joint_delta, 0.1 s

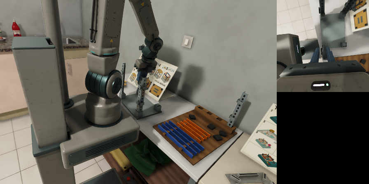R joints -31 -2 -17 143 27 38 -96, 330 130 267, 1 29 -96, 100 -2 0, 24. Torso joints 597. Base. Camera -148 -513 604, 52 71 -47, 83 -54 11

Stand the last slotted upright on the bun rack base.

B500500500
